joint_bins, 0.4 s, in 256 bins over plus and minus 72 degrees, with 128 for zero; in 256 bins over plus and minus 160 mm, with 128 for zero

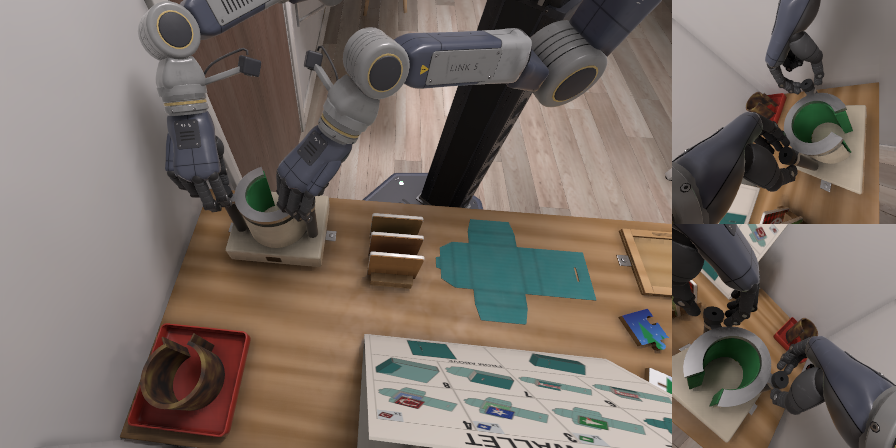R joints 8 40 -14 51 39 -67 -56, 616 -125 171, 0 0 -100, 62 79 0, 30, tips 15 24 124, 23 69 125, 7 69 125, -10 40 66, -22 39 59. L joints -35 21 6 78 -16 -64 23, 521 -14 172, 0 0 -100, -99 14 0, 30, tips 15 -24 124, 21 -69 125, 4 -69 125, -12 -70 122, -28 -72 109. Torso joints 743. Base. Camera 706 260 640, -34 -37 -86, -72 70 -2

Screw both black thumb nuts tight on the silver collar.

126 120 129 139 115 135 153 49 129 137 126 128 123 127 127 124 126 128 128 128 128 128 128 135 127 127 129 146 131 98 18 130 108 122 128 138 126 128 133 127 128 132 128 128 132 128 128 128 128 128
